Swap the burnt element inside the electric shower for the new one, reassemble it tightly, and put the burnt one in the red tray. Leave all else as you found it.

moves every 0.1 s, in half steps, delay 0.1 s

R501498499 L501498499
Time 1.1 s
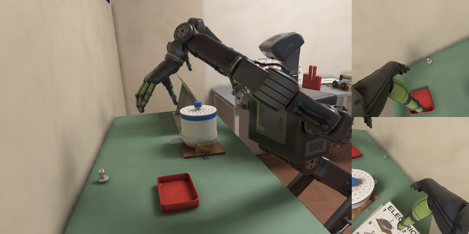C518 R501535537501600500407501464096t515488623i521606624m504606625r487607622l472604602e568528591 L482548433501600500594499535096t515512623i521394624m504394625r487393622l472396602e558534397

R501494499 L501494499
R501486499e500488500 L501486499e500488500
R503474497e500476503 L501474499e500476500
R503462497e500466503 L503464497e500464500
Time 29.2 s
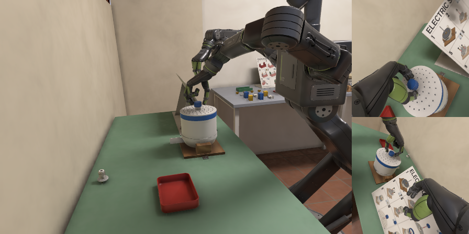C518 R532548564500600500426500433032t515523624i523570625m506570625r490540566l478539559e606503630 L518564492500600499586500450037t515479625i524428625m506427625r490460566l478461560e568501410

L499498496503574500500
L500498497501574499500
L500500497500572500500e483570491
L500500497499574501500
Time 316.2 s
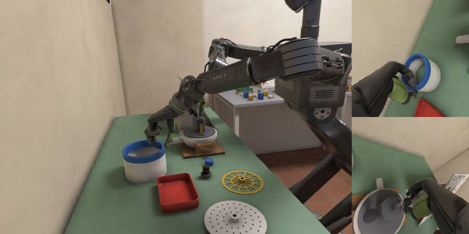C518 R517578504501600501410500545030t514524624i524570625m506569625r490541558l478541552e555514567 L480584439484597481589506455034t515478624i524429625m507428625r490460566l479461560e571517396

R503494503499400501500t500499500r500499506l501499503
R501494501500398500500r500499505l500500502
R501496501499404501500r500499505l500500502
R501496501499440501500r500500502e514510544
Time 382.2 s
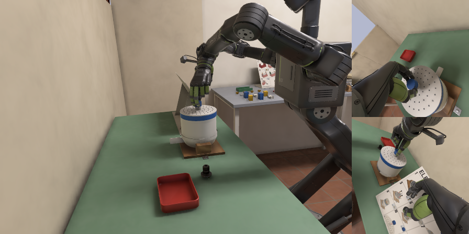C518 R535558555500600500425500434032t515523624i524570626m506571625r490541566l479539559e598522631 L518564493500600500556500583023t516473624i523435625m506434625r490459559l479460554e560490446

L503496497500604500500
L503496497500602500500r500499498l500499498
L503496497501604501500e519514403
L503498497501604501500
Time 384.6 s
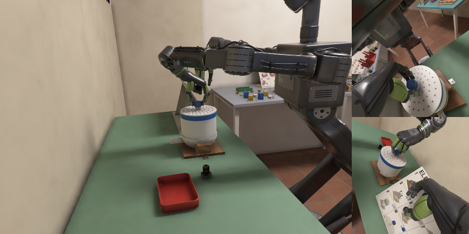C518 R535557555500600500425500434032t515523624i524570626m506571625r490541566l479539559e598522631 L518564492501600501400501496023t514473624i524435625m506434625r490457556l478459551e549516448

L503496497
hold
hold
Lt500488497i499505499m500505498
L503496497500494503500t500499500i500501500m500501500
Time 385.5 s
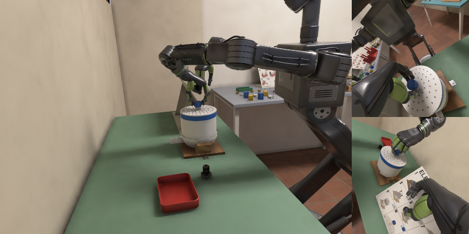C518 R535558555500600500425500434032t515523624i524570626m506571625r490541566l479539559e598522631 L518564493500600499406500465032t514477624i524431625m506430625r490457556l478459551e550514440

L503498494503396500500t501502500i500496500m500498500r500503505l501502505
L504498496503392500500i500499500r500501506l501501504
L504498499503392500500
L504498499503392500500r500499503l500500502e545470417
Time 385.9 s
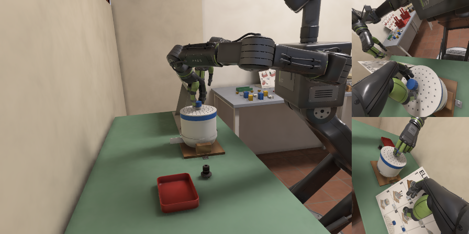C518 R535557555500600500425500434032t515523624i524570626m506571625r490541566l479539559e598522631 L518564492500600499460499408037t515480624i524428625m506427625r490459563l479460556e557513418

L503496500501398501500r500500502
L503496500501402501500r500500502l500500502
L503498500503410500500e543428485
L503498500503420500500r500501501l500500502
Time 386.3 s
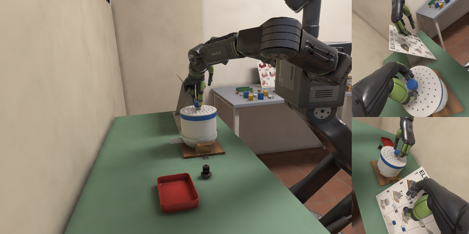C518 R535557555500600500425500434032t515523624i524570626m506571625r490541566l479539559e598522631 L519564492501600499532499405037t515480624i524428625m506428625r490459565l478461558e567500409

L501498501501426501500r500501501e538398544
L501500501500434500500l501500501
L503498500500442500500
L503498497500446500500e535422588
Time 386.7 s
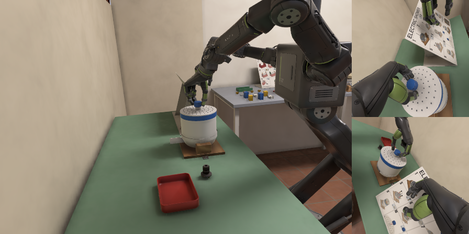C518 R535557555500600500425500434032t515523624i524570626m506571625r490541566l479539559e598522631 L519565493500600500574499433037t515480624i524428625m506428625r490460566l479461559e575479422

L503498497500444500500e526448572
L501498499501438499500e512472554
L501498499501432499500e497492538
L501498499501428501500e482508525
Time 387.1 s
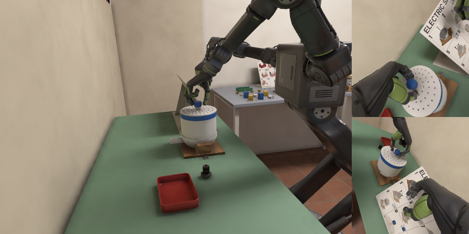C518 R535558555500600500425500434032t515523624i524570626m506571625r490541566l479539559e598522631 L519564492501600500596499472037t515480624i524428625m506428625r490460566l479461559e578471434

L501498499501414501500e465524524
L499498499500400500500e449540534
L500498500501394499500e438556539
L501498499501392499500e433570540
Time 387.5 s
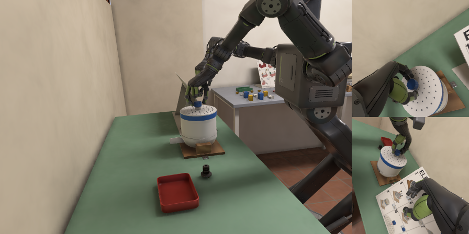C518 R535557555500600500425500434032t515523624i524570626m506571625r490541566l479539559e598522631 L518564493500600500591500542037t515480624i524428625m506428625r490460566l479461559e569479440

L503500497501392499500e436580543
L503502497500392497500
L502500496500392497500
L503498497501398499500e484530565
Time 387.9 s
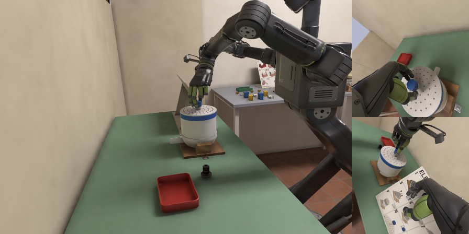C518 R535558555500600500425500434032t515523624i524570626m506571625r490541566l479539559e598522631 L518564492500600500531500595037t515480624i524428625m506428625r490460566l479461559e559492451

L504500499501434499500
L504498499500476500500
hold
hold
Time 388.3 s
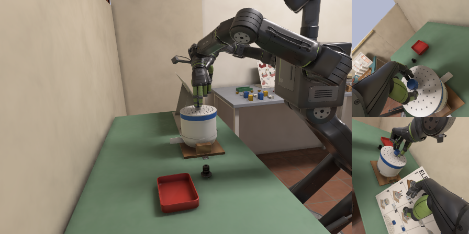C518 R535558555500600500425500434032t515523624i524570626m506571625r490541566l479539559e598522631 L518564493500600500502500600037t515480624i524428625m506428625r490460566l479461559e558494456

L500498497501466499500t500495500i500505500m500505500
L501498499501432499500
L500500500500430500500t500495500i500505500m500505500e482542519
L501500499500440500500t500496500i500505500m500505500e489528518
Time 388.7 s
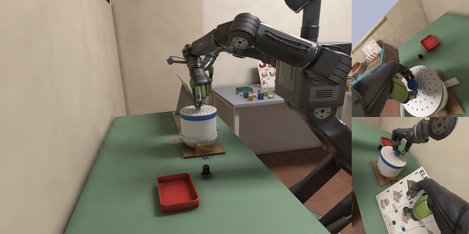C518 R535558555500600500425500434032t515523624i524570626m506571625r490541566l479539559e598522631 L518564493500600500465500594028t515475624i524432626m506432626r490460566l479461559e555500459

L503500497501456499500t500496500i500501500m500501500e506498527
L504498499500474500500t500497499i499502499m500502499e517480530
L504496499500504500500t502488497i499505498m500505497r500499498l500500498
L503498497500536500500t503481494i498510497m500509496r500500497e496500484
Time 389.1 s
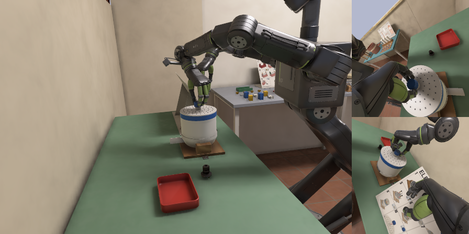C518 R535557555500600500425500434032t515523624i524570626m506571625r490541566l479539559e598522631 L518564493501600500448501586026t515474624i524433625m506433625r490460566l479461559e557497464

L502498496500570500500t502479494i498511497m500510496l500500497e493502463
L500496494501592501500i498512497r500500497
L502496496500602503500r500500497l501499498
L502496496499604501500i499511497r500500497l501499498
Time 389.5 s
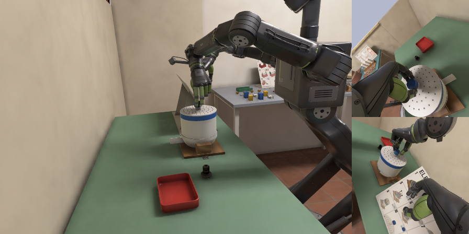C518 R535557555500600500425500434032t515523624i524570626m506571625r490541566l479539559e598522631 L518565493500600500510500600023t515473624i523434625m506435625r490460562l479460556e558494455

L500496497500602500500m500508497r500500497l501499498
L500496497500604500500
L501496499499604501500r500499497l500500498
L501496499499604501500
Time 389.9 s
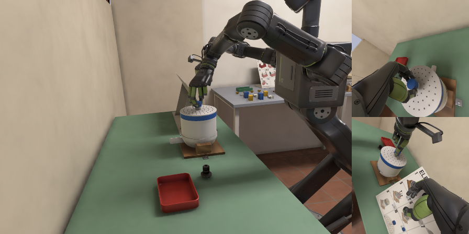C518 R535557555500600500425500434032t515523624i524570626m506571625r490541566l479539559e598522631 L518565492501600500577500564023t515473624i524434625m506435625r490460559l479459554e560490439

L501498499500604500500l500500498e518508404
L501498499501602501500
L504498499501602501500t501482495i499509498m500507498r499499499l500499499
L504498499500602500500t501486496i499507498m500505498l500499499e521536414
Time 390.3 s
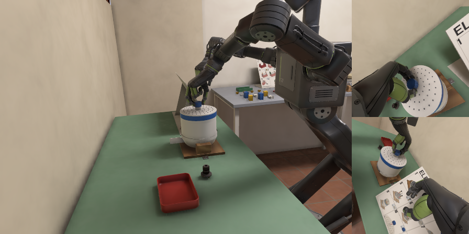C518 R535557555500600500425500434032t515523624i524570626m506571625r490541566l479539559e598522631 L518565492501600500600499490023t515472624i524434625m506434625r490459557l479459552e565495418

L503498500499594501500r500499499
L503498500500584503500t501485496i498509498m500507498r500499499
L503496500501578501500t501481494i498511497m500509497
L503496500501574501500t501483495i499510497m500508497r500499499
